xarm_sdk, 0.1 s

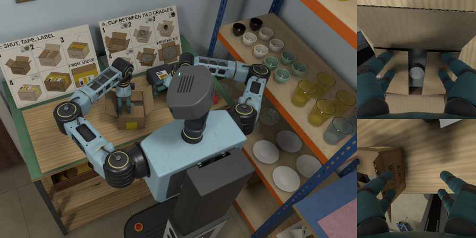R 459 -135 123, 11 35 -93, -29 -88 -37, 79, tips 19 -47 131, 19 48 131, -19 48 131, -19 -48 131. L 493 49 118, 0 0 -100, 95 -30 0, 83, tips 18 50 131, 19 -50 131, -19 -50 131, -19 50 131. Base. Camera -367 389 1278, 47 -37 -80, -47 -87 12
right.set_servo_cartesian([458.9, -134.5, 123.2, -158.2, 0.2, -18.0])
right.set_gripper_position(600)
right.move_thumb(18.8, -47.5, 131.3)
right.move_index(18.6, 47.6, 131.0)
right.move_middle(-18.6, 48.5, 131.0)
right.move_ring(-18.6, -47.5, 130.9)
left.set_servo_cartesian([493.4, 49.4, 118.1, -180.0, 0.1, 72.2])
left.set_gripper_position(634)
left.move_thumb(18.3, 49.5, 131.2)
left.move_index(18.6, -50.0, 131.0)
left.move_middle(-18.6, -49.6, 131.2)
left.move_ring(-18.6, 49.9, 131.4)
base.move(0.0, 0.0, 0.0)

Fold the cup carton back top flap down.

right.set_servo_cartesian([469.1, -102.5, 134.6, -158.0, 0.1, -18.1])
right.set_gripper_position(605)
right.move_thumb(18.8, -48.3, 131.2)
right.move_index(18.6, 47.9, 131.0)
right.move_middle(-18.6, 48.7, 130.6)
right.move_ring(-18.6, -48.3, 130.7)
left.set_servo_cartesian([493.4, 49.8, 114.7, -179.9, 0.1, 72.2])
left.set_gripper_position(637)
left.move_thumb(18.4, 50.4, 131.3)
left.move_index(18.6, -50.4, 131.1)
left.move_middle(-18.6, -50.3, 131.3)
left.move_ring(-18.6, 49.9, 130.4)
base.move(-0.1, 0.1, 0.0)
